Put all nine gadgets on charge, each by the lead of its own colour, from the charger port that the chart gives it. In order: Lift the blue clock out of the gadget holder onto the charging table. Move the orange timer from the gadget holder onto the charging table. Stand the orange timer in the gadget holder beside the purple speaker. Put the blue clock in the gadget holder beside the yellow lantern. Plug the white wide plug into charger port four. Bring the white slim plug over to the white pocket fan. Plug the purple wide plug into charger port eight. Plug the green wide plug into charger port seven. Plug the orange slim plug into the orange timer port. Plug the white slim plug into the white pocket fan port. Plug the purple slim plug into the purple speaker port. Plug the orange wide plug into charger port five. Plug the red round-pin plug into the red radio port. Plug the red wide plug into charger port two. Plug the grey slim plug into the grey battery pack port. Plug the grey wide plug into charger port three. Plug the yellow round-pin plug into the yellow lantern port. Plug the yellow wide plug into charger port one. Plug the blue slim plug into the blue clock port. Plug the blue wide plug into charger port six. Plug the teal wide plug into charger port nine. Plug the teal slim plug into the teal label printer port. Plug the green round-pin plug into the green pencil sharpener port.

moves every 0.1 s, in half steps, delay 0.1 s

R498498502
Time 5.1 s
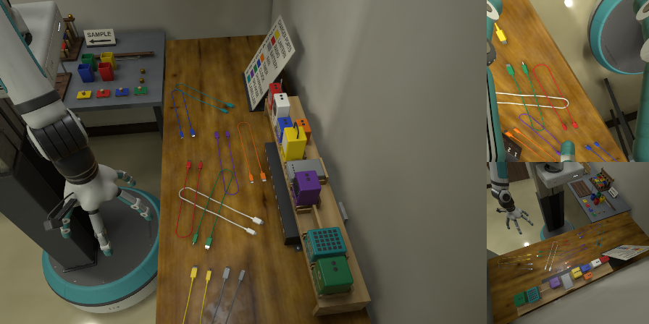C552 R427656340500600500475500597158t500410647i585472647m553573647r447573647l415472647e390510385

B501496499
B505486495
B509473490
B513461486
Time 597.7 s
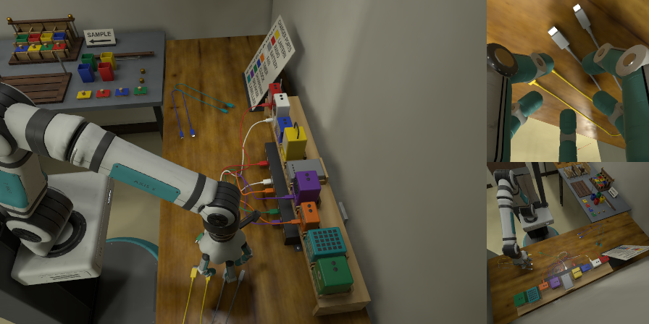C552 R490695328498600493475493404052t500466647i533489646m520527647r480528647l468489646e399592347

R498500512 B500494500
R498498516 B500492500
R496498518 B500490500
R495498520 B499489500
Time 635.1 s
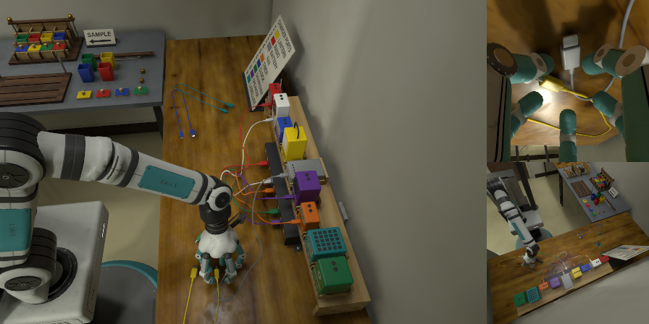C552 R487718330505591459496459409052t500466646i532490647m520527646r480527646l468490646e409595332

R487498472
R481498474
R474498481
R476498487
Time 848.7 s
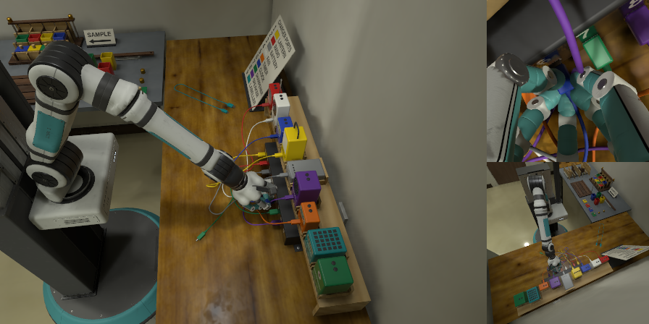C552 R520718388556582510419557488008t500482643i514498649m506507645r495506647l487496649e409599389

R508496500500502488500
R510496498500500488500
R512496498500500490500
hold
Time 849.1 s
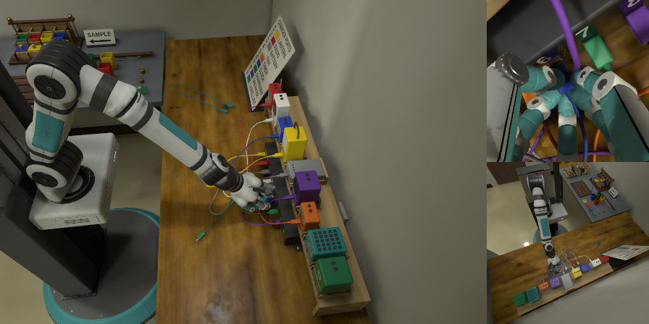C552 R520719388562577510423563488008t500482643i514498649m506507645r495507647l487497649e409599389

R512494498500500496500
hold
hold
hold
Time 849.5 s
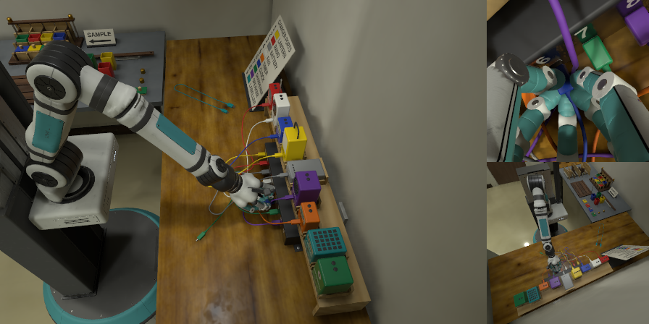C552 R520719388563577510424564488008t500482643i514498649m505507645r495507647l487497649e409599389

hold
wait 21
R510492500
R506492500
R504494498
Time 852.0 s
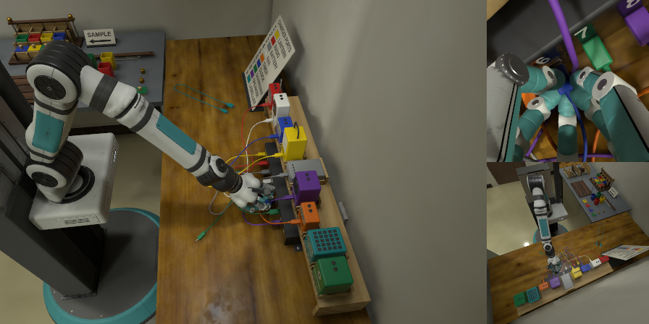C552 R520719388563577510424564488008t500482643i514498649m505507645r494507647l487497649e409599389

R502494498
hold
hold
hold
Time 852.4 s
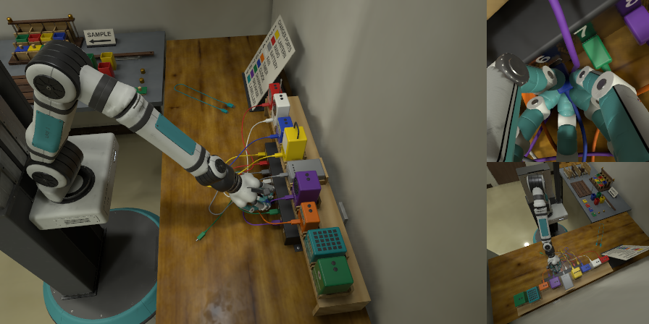C552 R520719388564576510424564488007t500482643i514497649m506506645r494506647l487496649e408599389

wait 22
R502492498
R502492496
R504492496
R506492496
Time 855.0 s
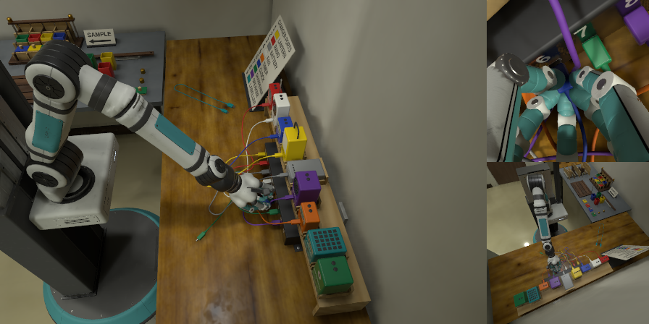C552 R520718387564576510424564488007t500482643i514497649m506506645r495506647l487496650e408598389

R506490498
R508490500
R510490500
R512490500
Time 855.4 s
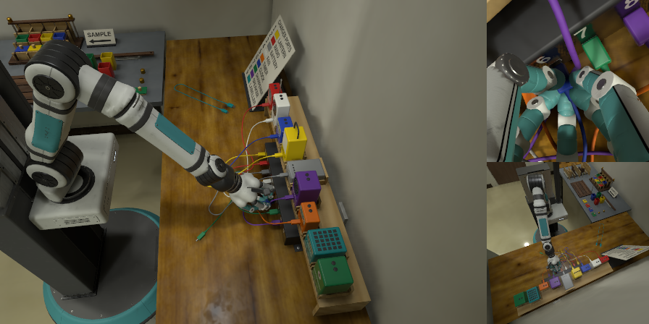C552 R520718387563577510424564488007t500482643i514497649m506506645r495506647l487496649e408598389

hold
R514492498
hold
hold
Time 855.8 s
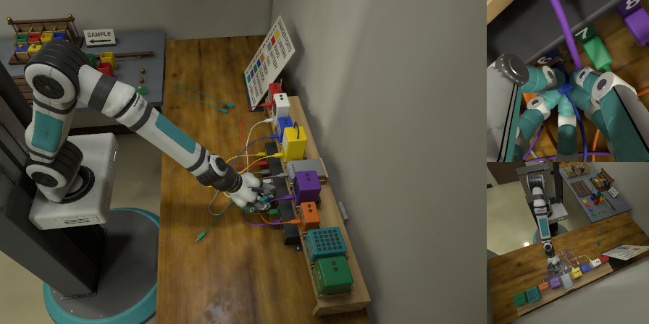C552 R520718388563577510424564488007t500482643i514498649m505506645r494506647l487497650e408599389

hold
hold
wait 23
R508492500t500504498i475506484m490488491r513484487l525507484
R510494500t500506497i473507481m489486488r514482484l528508481
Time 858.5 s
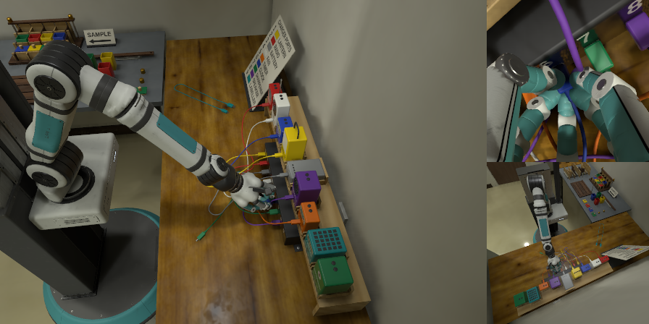C552 R521718388563577510424564488007t500482643i514497649m505506645r494506647l487497649e409599389

Rt500506497i472507481r515481484
Rm488486488l528508481
Rt500501500
Rl529509481
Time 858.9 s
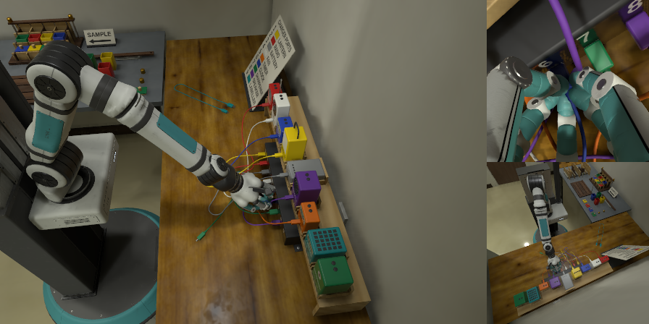C552 R521718388563577510424564488002t500488640i513497649m505505644r495505646l487496649e409599389

hold
R506494498t500501500i472508481r515481485
R500496498l530509482
R498498498m488486489r516481486
R498496498t500502499i471509481r516481486l531510482
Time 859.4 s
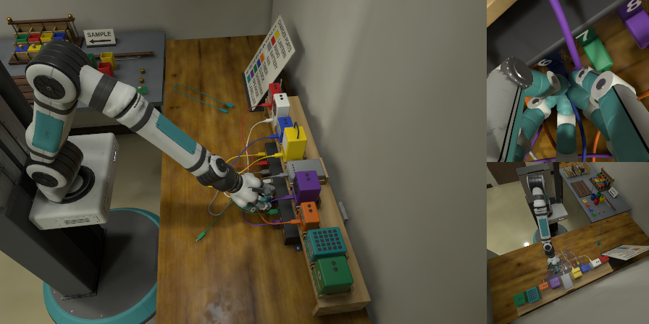C552 R520718388564576510425565488001t500487641i514496649m505503644r495504647l488495651e408599389

R498496498i470509481r516481486l532511481
R498496498t500503499i469510481m487487488r516480486
Ri468511481l532512481
Ri467511481r517480485l533512481
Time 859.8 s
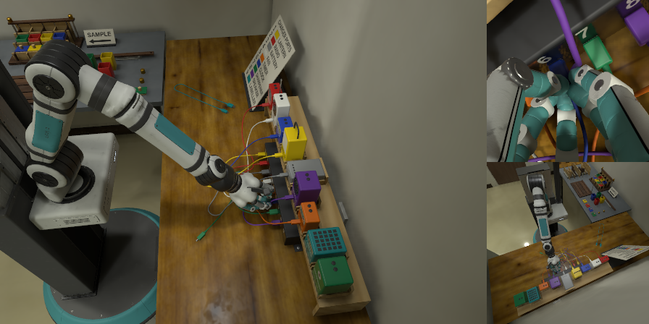C552 R520718388564576510425565488000t500488641i515495652m507502645r497503649l489495652e408598389

Rt500503499i465512481m485487487r517479484l533512480
hold
Ri463512480r516478483l533512480
Rt500502499i462513478
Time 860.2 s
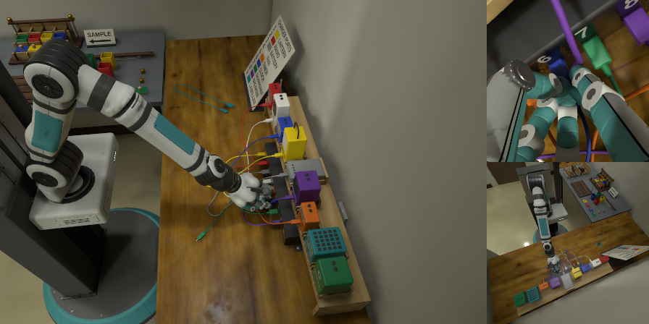C552 R520718387564576510425565488000t500490640i515495654m508502646r497503649l490496652e408598389

Rm484486485r517478482l533512479
R500500498
Ri464512479m485486486r517478483l534511480
Rt500499502i473509486m490492491r511486489l524508486
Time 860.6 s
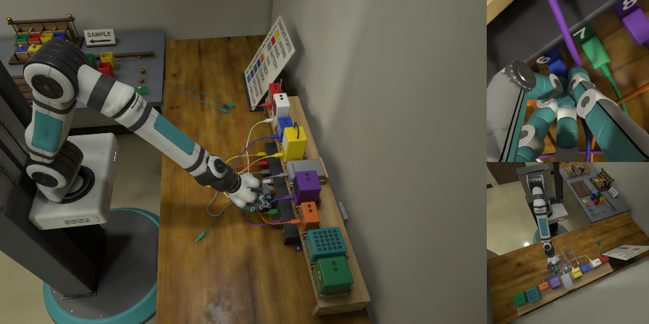C552 R520718387564576510425565488000t500491640i514495653m506502646r496503650l488496652e408598389

Rt500495505i490503492m498503498r501500496l505502495
Rt500493506i504499496m504511500r493512499l496499494
Rt500493505i504499493m505511501r492514499l493498495
Rt500495503i505498492m504510501r494511496l496498492
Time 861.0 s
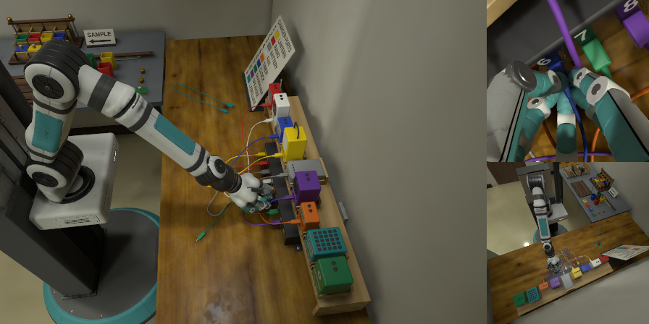C552 R520718387564576510425565488012t500485646i515496649m509510645r491511648l484496649e408598389

Rt500496503i504498494r497505498
Rt500497502i502499499r500500499l500499499
R498498500502500498500t500497501i501499502m502503501r500500501l500500502
R496498500502500494500
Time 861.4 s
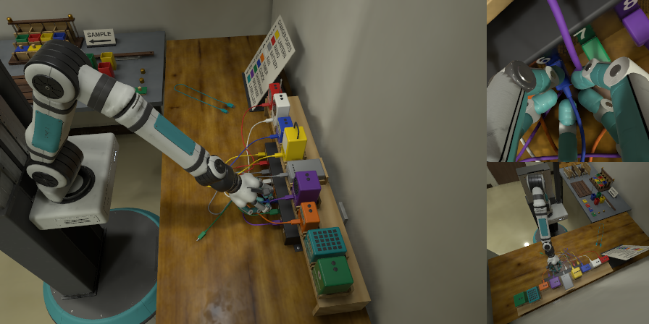C552 R520718387564576510425565489022t500480648i518495645m511516646r489515646l482494645e408598388

R496496500502500492500t500498499i501499502m502504501r499501500l499500501
R496494500500500490500t500500499
R494488498500500490500m502503500r499502500l498500500
R490482496t500497499i505498500m504505500r497505500l495499500
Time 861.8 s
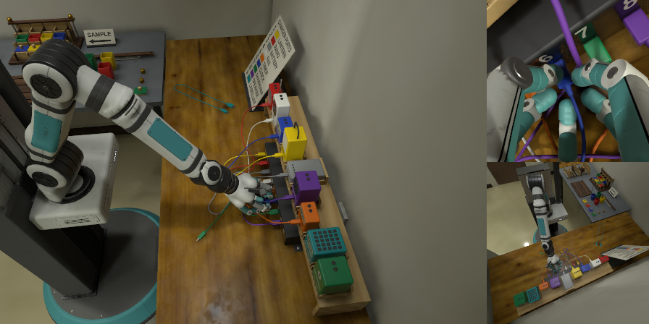C552 R519717387569571511430570489026t500479647i519494646m513519647r488516646l482494646e406598388

R488474496t500499499i503499500m502502500r498503500l497499500
R484464498t500496499i505498500m504504500r497505500l494498500
R484460498t500495500i505498501r497504501l493498501
R490474498i504499500m501501499r498503500l493498500
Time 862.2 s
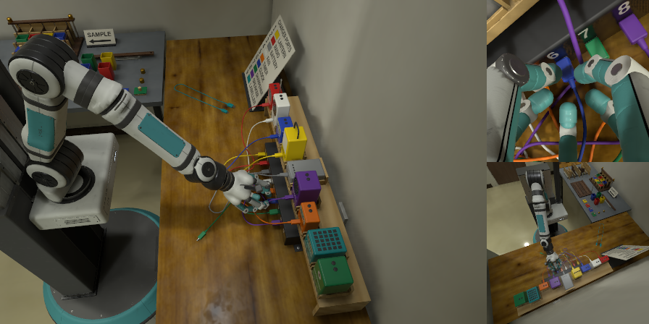C552 R516710387570571511430571489036t500475646i524492647m516522647r485521646l476492646e400595389

Rm500499500l494498500
R498498500i501500500m499499500l496499500
hold
Rl500500501
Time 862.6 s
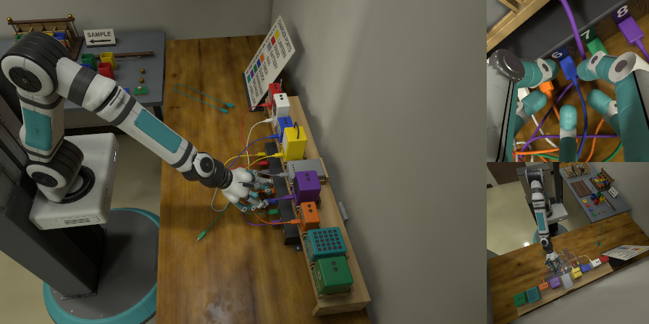C552 R516709387570571511430571489038t500473647i526492647m516522646r484522646l471491646e399594389

R494494500498498500500t500497500i503499500m502502500r498502500l498499500
R478478505496494498500t500494500i506498500m504505500r496505500l495498500
R462460515490484494500t500494500i506498500m504505500l493498500
R447450527478466489500l497499500
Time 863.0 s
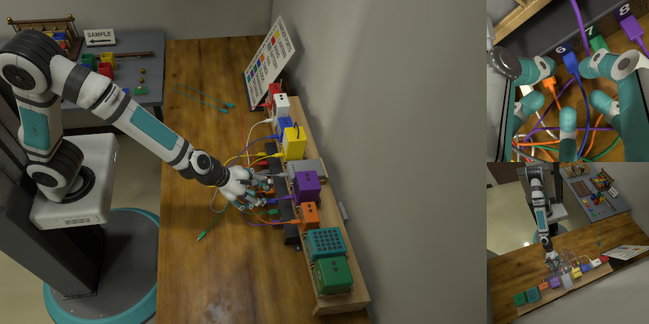C552 R510703389571569513434572478049t500467647i531490647m519526646r481526646l466489647e392592390

R443450539470450487500l501500500
R455462549466444485500r499501500
R469476557466442487500
R478486559466440489500
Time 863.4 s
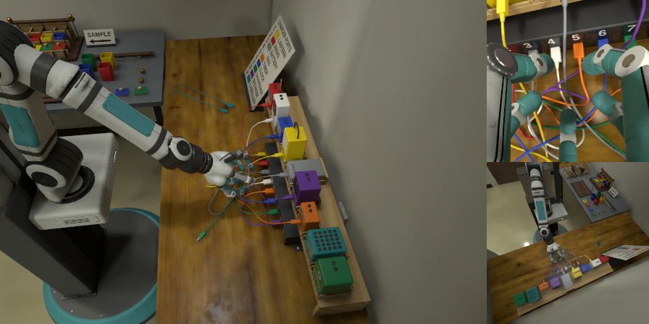C552 R501696401570567525459566437051t500466647i532490647m520527646r480527646l468489647e379590392

R484492560468440487500
R491494558468440487500
R493496554468440487500
R493498552470440485500
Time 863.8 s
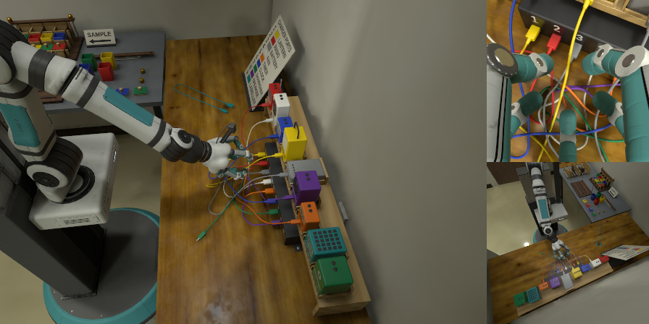C552 R499695414562569539500549413052t500466647i532490647m520527646r480527646l468489647e379590392

R493498552472440483500
R493498552472440483500
R493498550472442483500
R493496548472440481500
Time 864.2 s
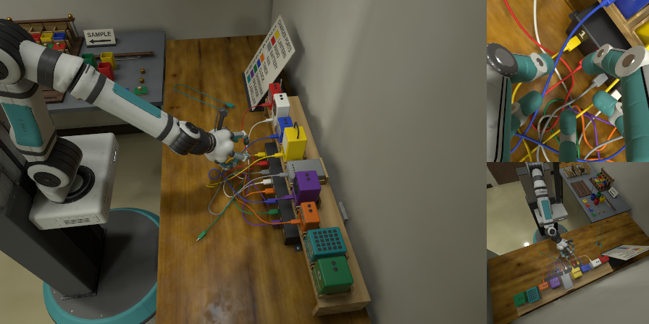C552 R498695424552570548540530413052t500466647i532490647m520527646r480527646l468489647e383590393

R493498546474440481500
R495498546476440481500
R495498546477440479500
R495498546477440479500
